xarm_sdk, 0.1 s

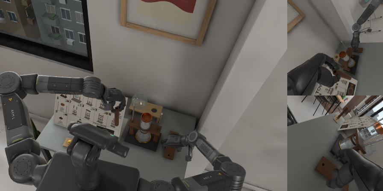R 453 -283 787, 17 -2 -99, 9 100 0, 72, tips 15 3 125, 24 90 125, 6 90 125, -10 40 66, -21 39 60. L 410 27 1110, 0 0 -100, -69 72 0, 13, tips 15 -32 124, 24 -61 125, 6 -60 125, -10 -42 56, -22 -41 51. Base. Camera -253 -151 2037, 64 6 -76, 20 -98 9
right.set_servo_cartesian([453.1, -282.8, 787.5, 180.0, 9.7, 174.6])
right.set_gripper_position(635)
right.move_thumb(14.7, 3.4, 124.5)
right.move_index(24.2, 90.1, 125.2)
right.move_middle(5.9, 90.2, 125.1)
right.move_ring(-10.0, 40.1, 66.1)
right.move_little(-21.0, 39.3, 59.7)
left.set_servo_cartesian([410.3, 27.5, 1110.4, -179.9, -0.2, -136.0])
left.set_gripper_position(119)
left.move_thumb(15.4, -32.0, 124.2)
left.move_index(24.0, -60.5, 125.3)
left.move_middle(5.6, -60.4, 125.3)
left.move_ring(-10.2, -41.6, 56.1)
left.move_little(-21.7, -41.0, 51.1)
base.move(0.0, 0.0, 0.0)

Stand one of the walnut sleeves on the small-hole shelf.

right.set_servo_cartesian([453.5, -283.1, 787.6, 180.0, 9.7, 174.5])
right.set_gripper_position(636)
right.move_thumb(14.8, 2.6, 124.5)
right.move_index(24.2, 90.3, 125.2)
right.move_middle(5.9, 90.3, 125.1)
right.move_ring(-10.0, 40.0, 66.1)
right.move_little(-20.7, 39.4, 59.8)
left.set_servo_cartesian([430.1, -21.5, 1145.2, -179.6, -0.2, -136.0])
left.set_gripper_position(0)
left.move_thumb(16.9, -46.4, 119.6)
left.move_index(22.3, -53.4, 123.1)
left.move_middle(6.3, -52.5, 121.8)
left.move_ring(-10.2, -43.6, 55.2)
left.move_little(-21.6, -42.0, 51.1)
base.move(0.1, 0.2, 0.0)
